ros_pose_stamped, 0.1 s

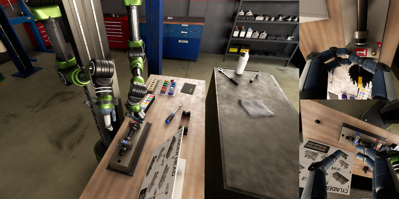R 447 -221 1110, 0 0 -100, -82 57 0, 35, tips 0 -27 146, 12 25 147, -12 25 147. L 377 -22 919, 25 9 -96, -90 -34 -27, 0, tips 0 7 128, 12 -11 132, -12 -1 127. Base. Camera 907 -402 1599, -59 52 -62, 68 73 -2
right_pose: {position: {x: 0.4468, y: -0.2214, z: 1.1096}, orientation: {x: -0.462, y: 0.887, z: 0.001, w: 0.001}}
right_gripper: {position: 0.0345}
right_thumb: {thumb_x: 0.0000, thumb_y: -0.0266, thumb_z: 0.1456}
right_index: {index_x: 0.0115, index_y: 0.0251, index_z: 0.1467}
right_middle: {middle_x: -0.0115, middle_y: 0.0250, middle_z: 0.1467}
left_pose: {position: {x: 0.3774, y: -0.0217, z: 0.9194}, orientation: {x: -0.816, y: 0.562, z: -0.079, w: 0.108}}
left_gripper: {position: 0.0000}
left_thumb: {thumb_x: 0.0000, thumb_y: 0.0072, thumb_z: 0.1277}
left_index: {index_x: 0.0115, index_y: -0.0107, index_z: 0.1319}
left_middle: {middle_x: -0.0115, middle_y: -0.0007, middle_z: 0.1271}
base: {forward: 0.0000, left: 0.0000, turn_left: 0.000}

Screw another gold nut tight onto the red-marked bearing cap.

right_pose: {position: {x: 0.4476, y: -0.2213, z: 1.1094}, orientation: {x: -0.462, y: 0.887, z: 0.001, w: 0.001}}
right_gripper: {position: 0.0348}
right_thumb: {thumb_x: 0.0000, thumb_y: -0.0271, thumb_z: 0.1458}
right_index: {index_x: 0.0115, index_y: 0.0252, index_z: 0.1466}
right_middle: {middle_x: -0.0115, middle_y: 0.0251, middle_z: 0.1466}
left_pose: {position: {x: 0.3819, y: -0.0219, z: 0.9198}, orientation: {x: -0.609, y: 0.782, z: -0.104, w: 0.081}}
left_thumb: {thumb_x: 0.0000, thumb_y: -0.0048, thumb_z: 0.1197}
left_index: {index_x: 0.0115, index_y: 0.0044, index_z: 0.1219}
left_middle: {middle_x: -0.0115, middle_y: 0.0030, middle_z: 0.1241}
base: {forward: 0.0001, left: -0.0001, turn_left: 0.000}
